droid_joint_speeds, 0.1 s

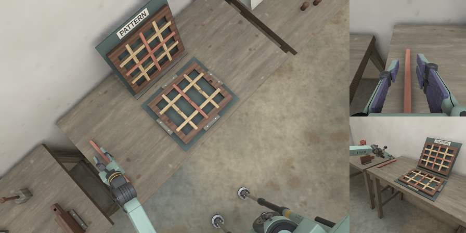R joints -76 93 94 88 107 32 -24, 911 301 78, 84 1 -55, 1 -100 0, 36. Torso joints 617. Base. Camera 655 91 1162, 14 -14 -98, -70 -72 0

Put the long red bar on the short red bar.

[0.00, -0.15, 0.10, 0.00, 0.23, -0.09, -0.09, 0.77, 0.000, 0.000, 0.000, 0.00]
